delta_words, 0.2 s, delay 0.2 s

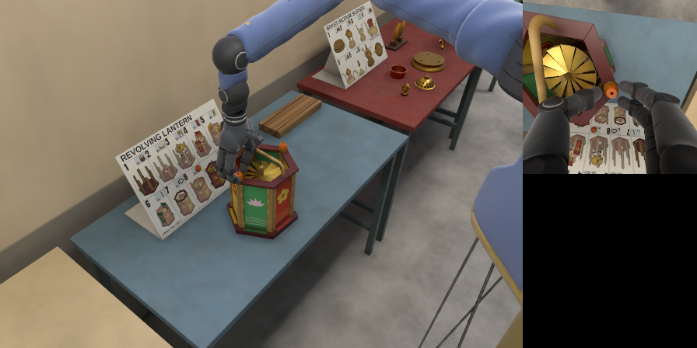R -69 830 979, 0 100 0, -61 0 -80, 26, tips 0 -25 176, 15 23 178, -15 24 178. Base. Camera 1078, 0 65 76, 100 0 0

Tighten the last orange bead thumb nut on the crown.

R left 3 down 2 near 1 ccw 43 close 1t500500500i500500500m500500500 B500500500
